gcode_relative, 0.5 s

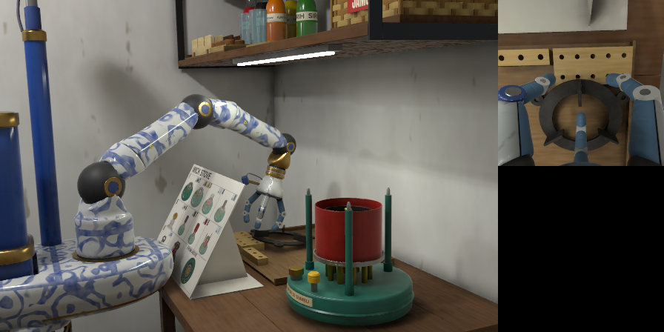R 547 177 79, -35 1 -94, 49 85 -17, 86, tips 0 -51 147, 44 25 147, -44 26 146. Base. Camera -107 -1376 500, 37 92 -14, 93 -38 -3

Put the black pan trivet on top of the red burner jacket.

G91 G1 X-3.1 Y-2.4 Z-24.6 A0.2 B0.8 C1.5 S86.3
